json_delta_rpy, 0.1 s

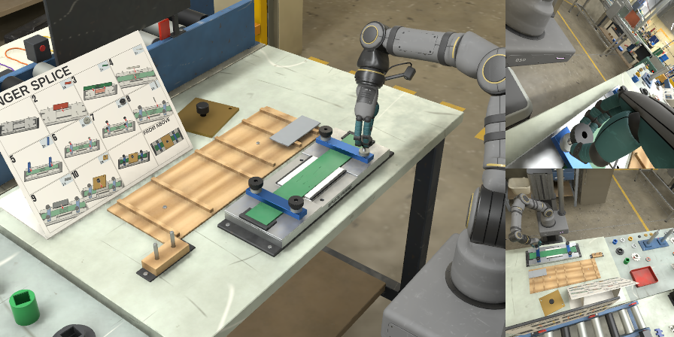R 417 -123 82, 0 -1 -100, -27 96 -1, 22, tips 13 21 105, 20 56 105, 5 56 105. Base. Camera -256 1040 953, 53 -62 -58, -77 -64 -2

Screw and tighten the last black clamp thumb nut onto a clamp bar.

{"arm": {"grip": 0.10}}
